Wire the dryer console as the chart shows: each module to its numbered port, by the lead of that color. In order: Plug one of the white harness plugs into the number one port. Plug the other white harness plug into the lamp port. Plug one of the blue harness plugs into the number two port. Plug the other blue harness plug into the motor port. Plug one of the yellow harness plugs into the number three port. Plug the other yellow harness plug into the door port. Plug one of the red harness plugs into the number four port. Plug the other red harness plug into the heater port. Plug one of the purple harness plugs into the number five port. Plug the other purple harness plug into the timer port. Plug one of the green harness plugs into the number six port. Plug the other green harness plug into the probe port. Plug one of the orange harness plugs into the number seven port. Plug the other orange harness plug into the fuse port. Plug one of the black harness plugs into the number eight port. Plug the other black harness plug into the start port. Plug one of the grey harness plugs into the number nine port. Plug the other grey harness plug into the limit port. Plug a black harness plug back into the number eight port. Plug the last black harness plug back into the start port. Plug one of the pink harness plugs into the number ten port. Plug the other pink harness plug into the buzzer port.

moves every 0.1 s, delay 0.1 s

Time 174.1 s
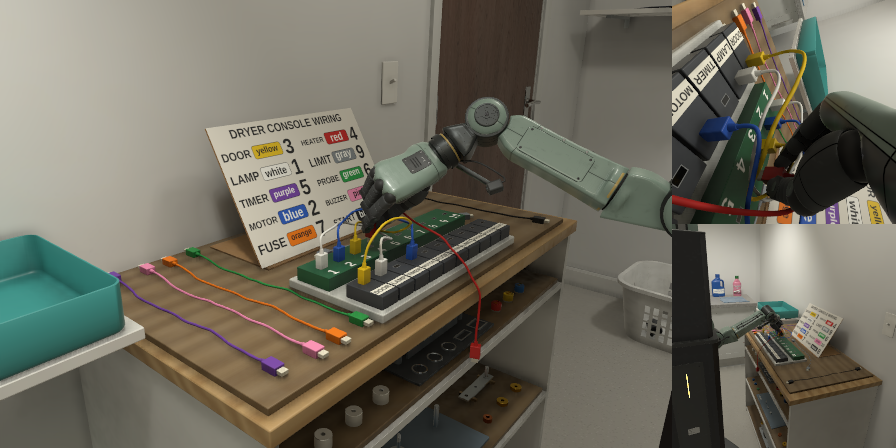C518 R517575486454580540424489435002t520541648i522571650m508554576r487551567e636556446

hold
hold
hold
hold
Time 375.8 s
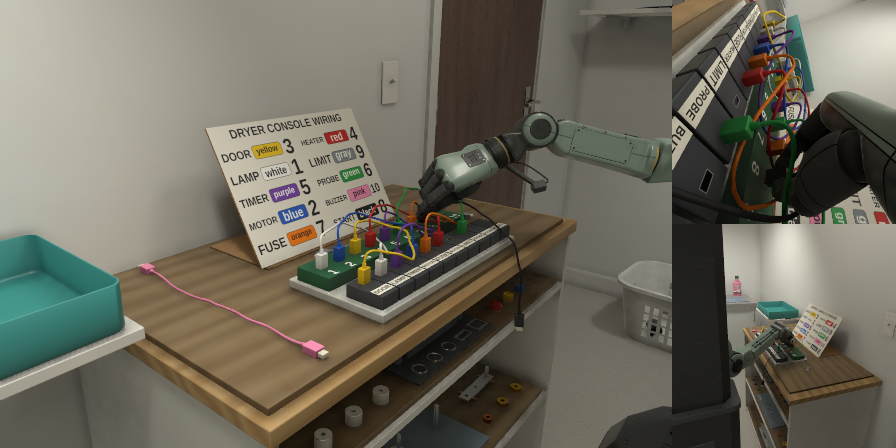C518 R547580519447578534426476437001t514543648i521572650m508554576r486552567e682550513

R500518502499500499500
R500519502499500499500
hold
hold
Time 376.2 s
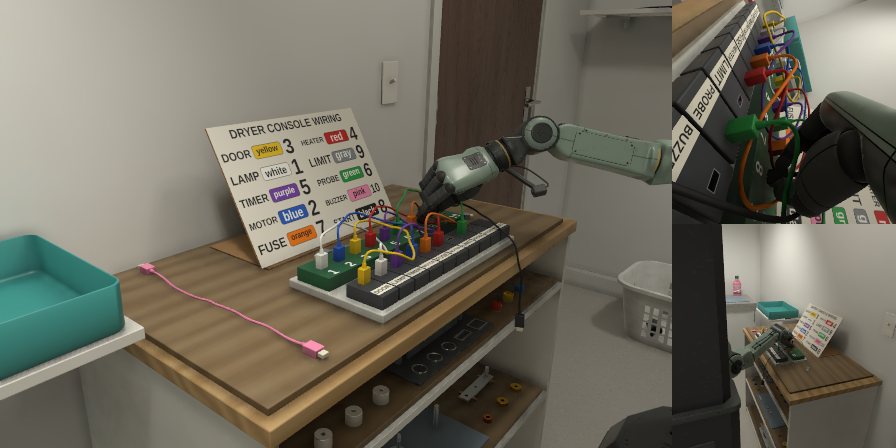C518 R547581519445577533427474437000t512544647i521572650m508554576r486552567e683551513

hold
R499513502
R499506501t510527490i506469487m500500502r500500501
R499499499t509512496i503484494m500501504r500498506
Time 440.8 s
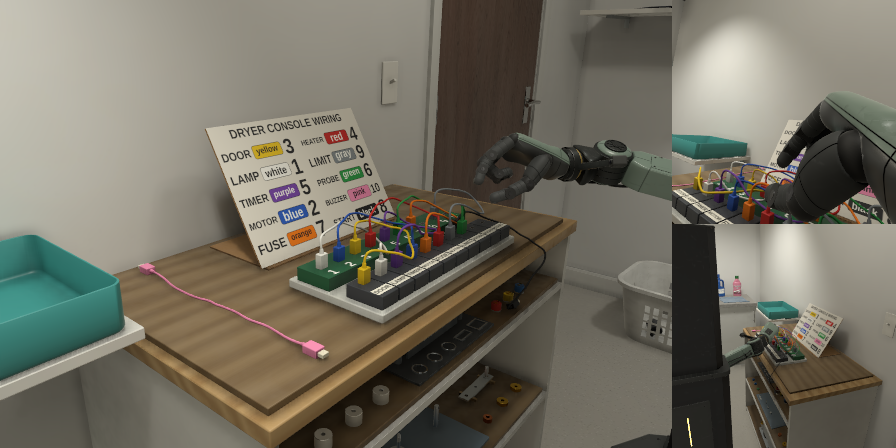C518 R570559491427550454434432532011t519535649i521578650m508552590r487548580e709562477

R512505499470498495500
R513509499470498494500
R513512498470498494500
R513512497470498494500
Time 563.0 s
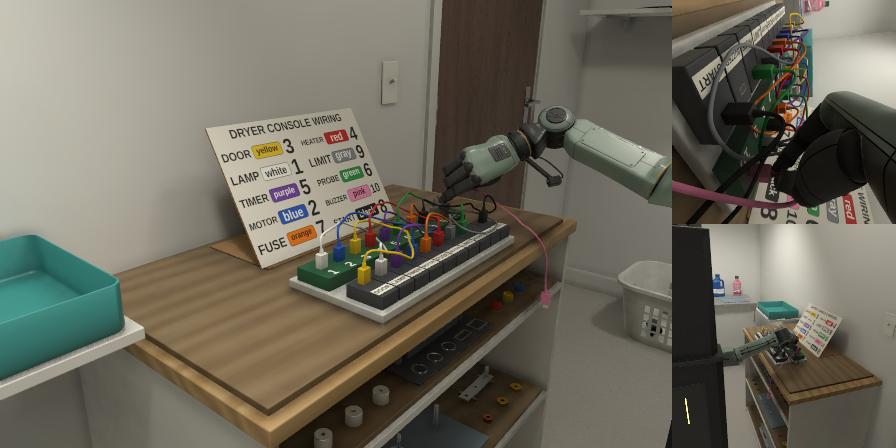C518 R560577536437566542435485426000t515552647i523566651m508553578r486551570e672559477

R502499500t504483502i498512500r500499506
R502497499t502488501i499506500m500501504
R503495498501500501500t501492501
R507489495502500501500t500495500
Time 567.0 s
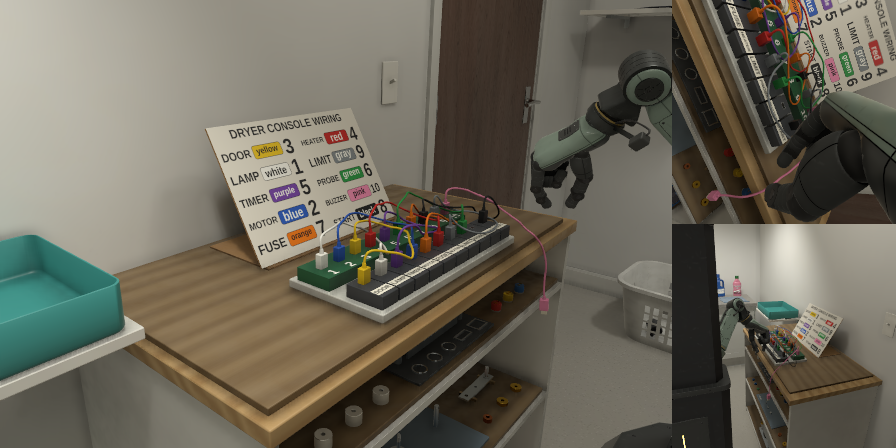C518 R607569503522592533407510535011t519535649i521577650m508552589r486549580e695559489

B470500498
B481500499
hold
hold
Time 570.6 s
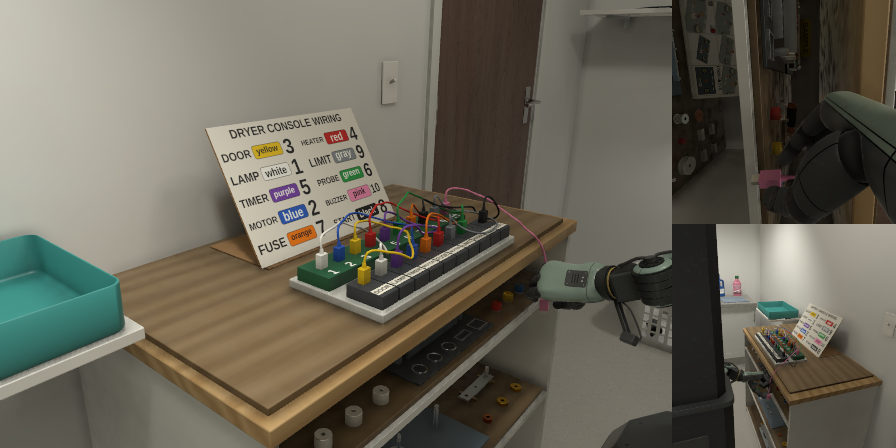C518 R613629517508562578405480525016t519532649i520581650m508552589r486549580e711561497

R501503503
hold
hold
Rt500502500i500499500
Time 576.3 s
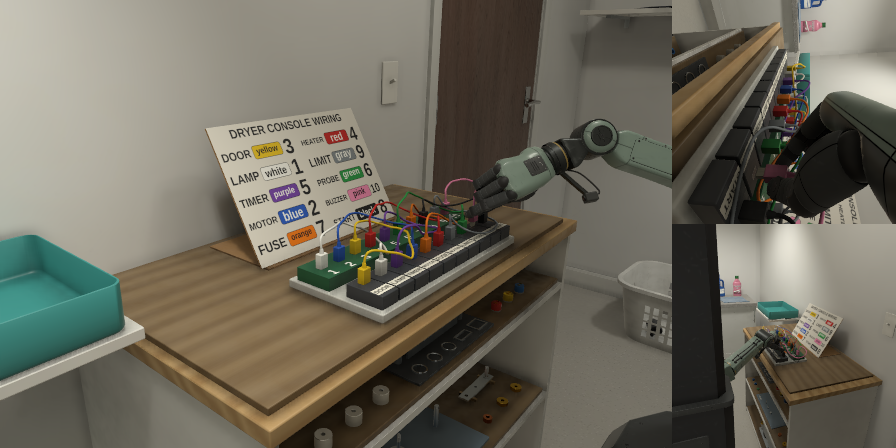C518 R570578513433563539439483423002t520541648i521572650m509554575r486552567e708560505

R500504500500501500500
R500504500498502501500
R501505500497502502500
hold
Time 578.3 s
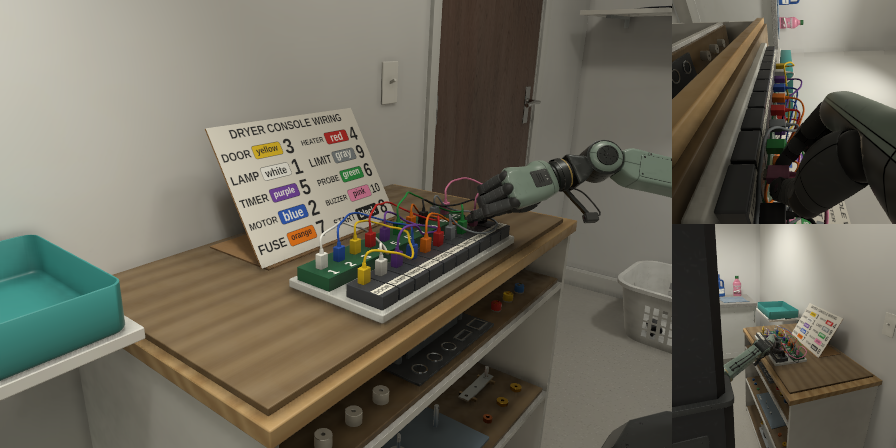C518 R571581513426556537440471425002t517542648i521572650m509554575r486552567e714561505

R499515499t507531487
R499516500499499500500
R499515500498499501500
R499510500497500501500
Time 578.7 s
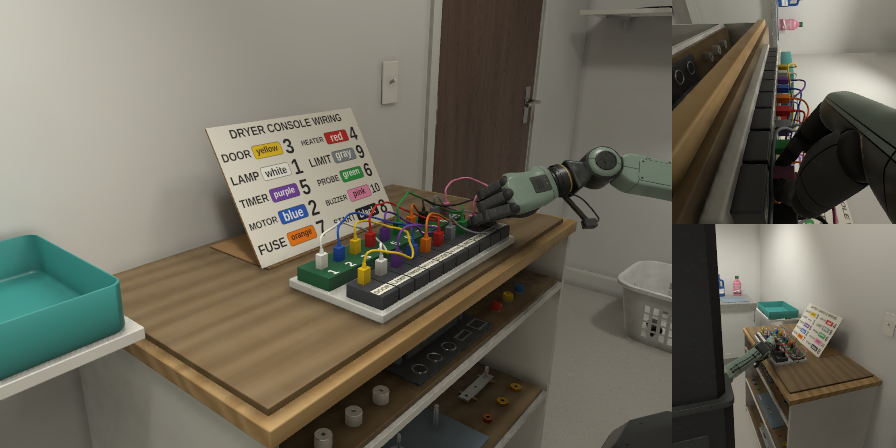C518 R571584513425555536441469425001t513543647i521572650m509554575r486552567e714561505

R499510501
hold
hold
R499504500t507515495i503483494
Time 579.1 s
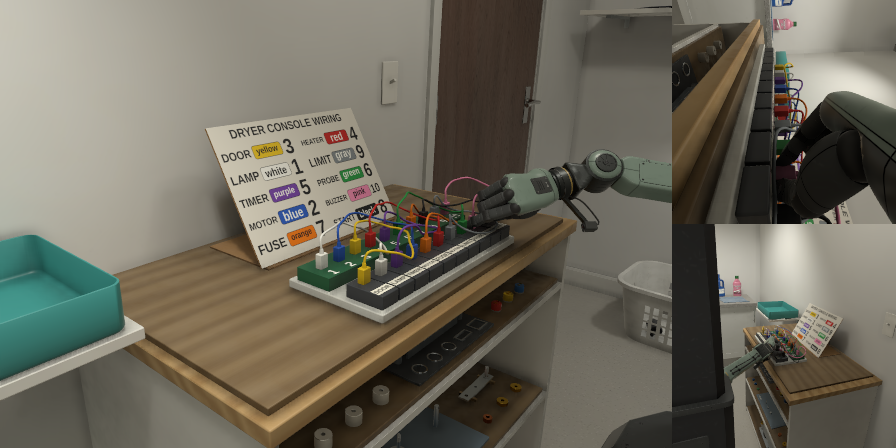C518 R571584513424555535442467426000t512544646i521572650m509554575r486552567e715561505

R499499499t501500500i500499500
R499498499t500499500i500501500
hold
Rt500501500i500501500
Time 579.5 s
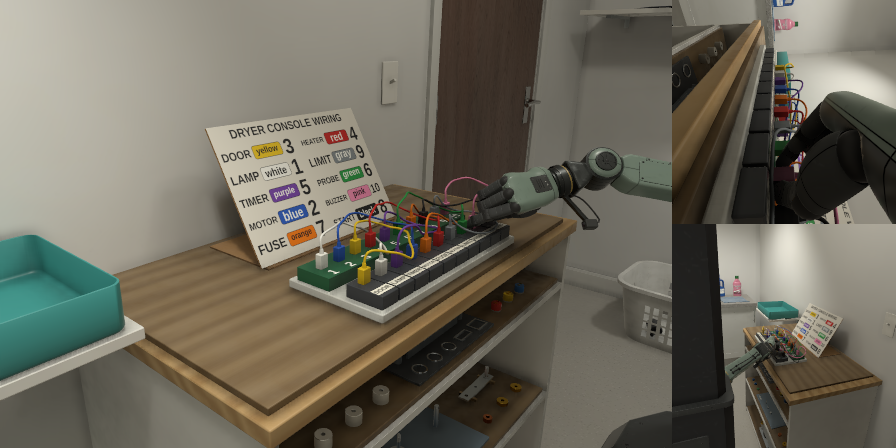C518 R571584513425556535441468426004t512541647i521574650m509554575r486552567e715561505

R500499500t500500499i500501500
R502498499t500498499i500503499
R504496498500499501500i499503500
R509494496t499498500i499502500
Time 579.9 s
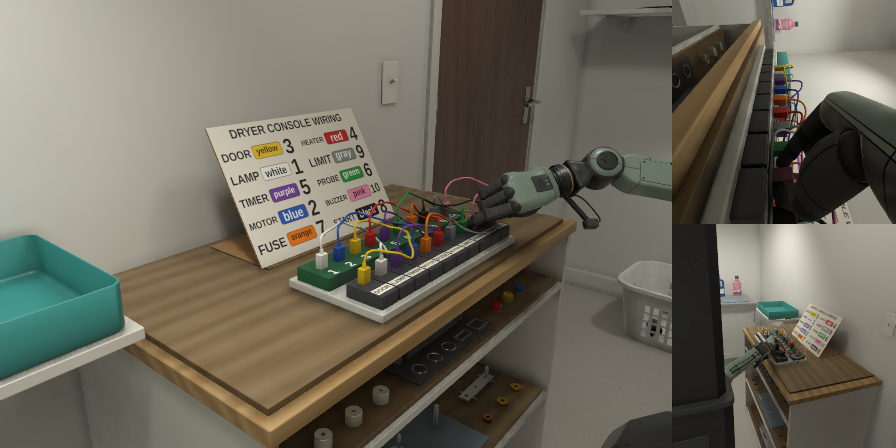C518 R571583512425556535441468426006t512540646i521576649m509554575r486552567e715561505

R513491495500499502500i500499500
R517487492501498501500t502497501i500499500m500499505r500498504
R519482491502497499500t505497501r500497507
R522477489502496496500t506498501i500501500m499499509r500497508
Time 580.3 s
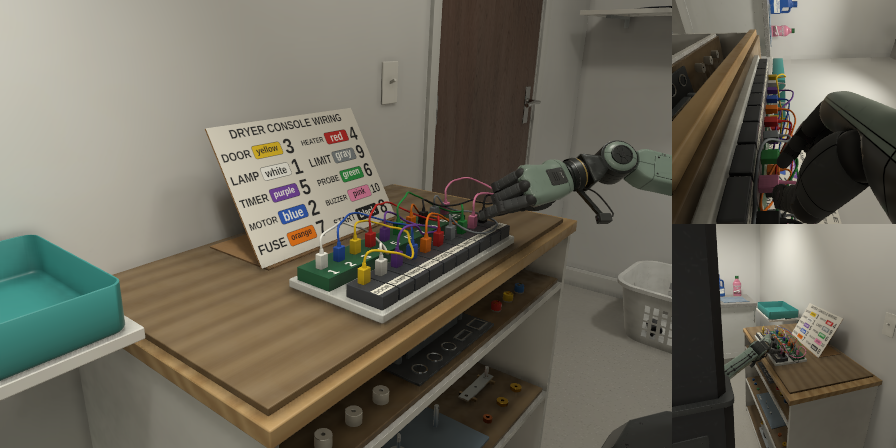C518 R577578509423554534444468424008t513537647i521576650m509553578r486550569e721562504

R524471488503495492500t505499501m499500506r500499507
R525467486505496489500t503499501r500500505
R523463485505497487500m500500503r500500504
R518462483505500486500m500500503
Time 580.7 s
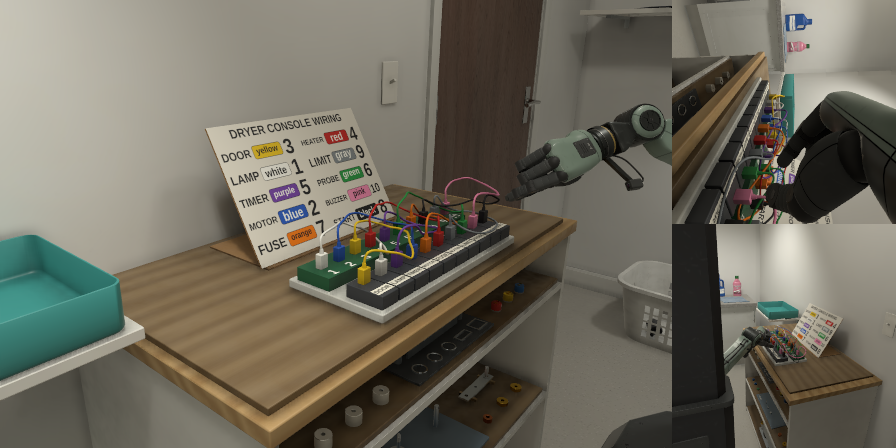C518 R589565504428562533445479419011t519535648i521578650m508553585r486549578e724562503

R513462481504502485500
R509463480503505486500m500500503
R505465480501507488500
R503472483500506491500
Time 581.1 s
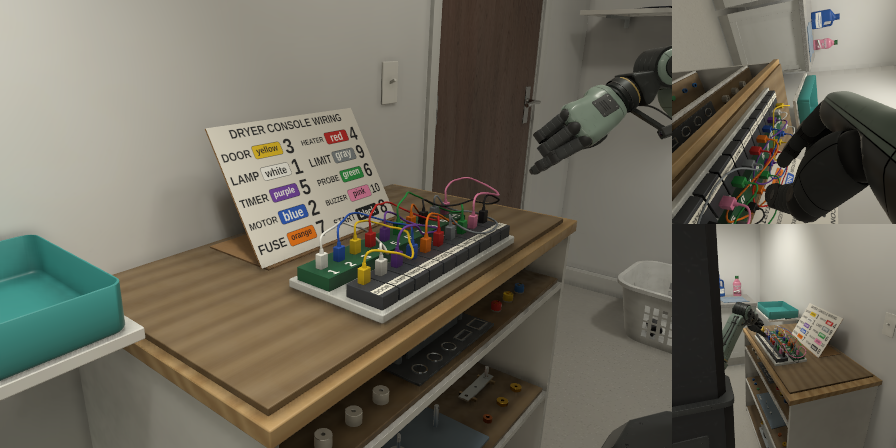C518 R595549496443572539439495421011t519535648i521578650m508552588r486548580e711561503

R502481488500505494500
R501489494
hold
hold
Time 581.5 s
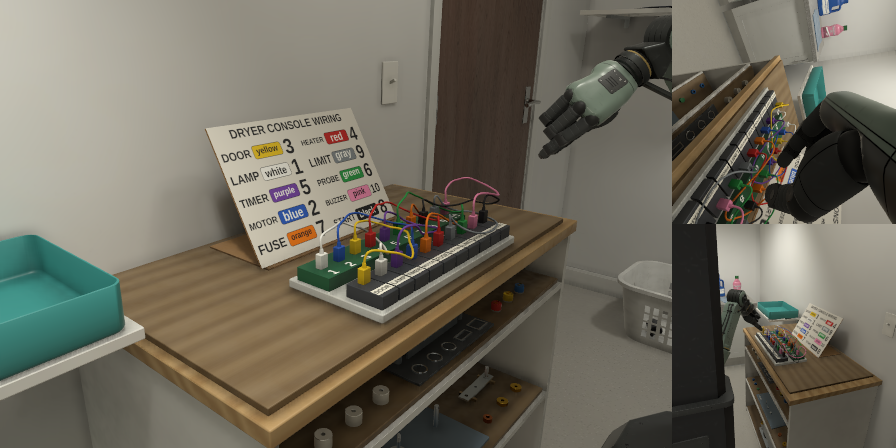C518 R596542492451576542434500424011t519535648i521578650m508552589r486548580e699558500

hold
hold
hold
hold
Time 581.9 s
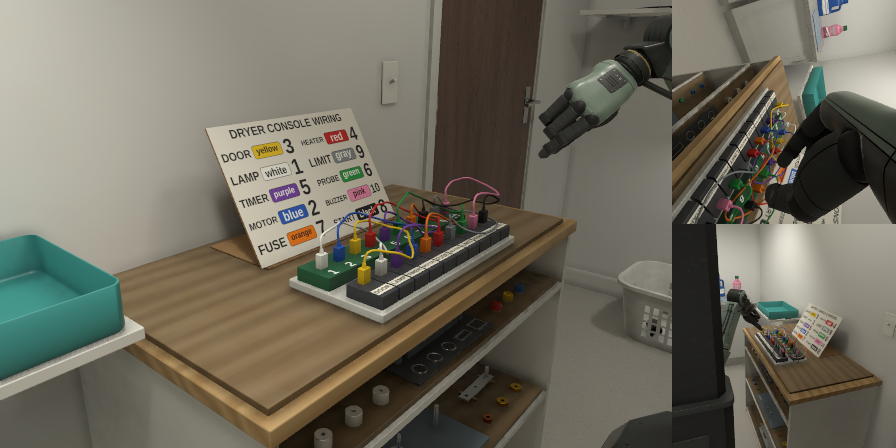C518 R596542492451576542435500424011t519535648i521578650m508552589r486548580e699558500

hold
hold
hold
hold
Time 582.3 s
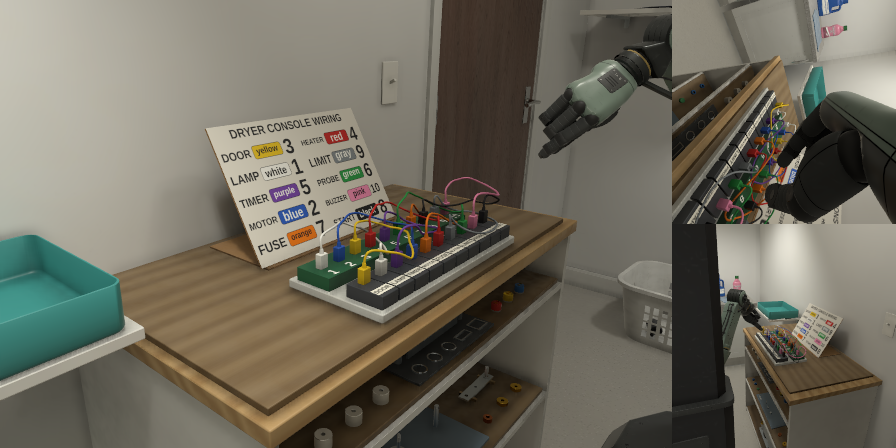C518 R596542492451576542435500424011t519535648i521578650m508552589r486548580e699558500

done
